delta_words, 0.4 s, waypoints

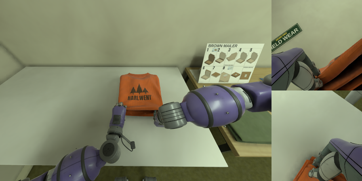R 136 450 245, 6 50 87, -3 87 -50, 1, tips 20 34 125, 22 53 126, 4 48 126, -13 49 122. L -65 453 268, 5 64 77, -5 77 -64, 1, tips 15 -35 124, 22 -52 126, 2 -52 127, -13 -50 123. Base. Head 0 49. Camera 1338, 0 75 66, 100 0 0

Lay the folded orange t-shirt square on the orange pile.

R up 2 near 2 tipaway 0 open 40t494485498i499522499m500526500r500523500 L right 1 up 2 near 1 ccw 1 open 41t500516500i499476499m502477498r500478499 B500500500 E500499
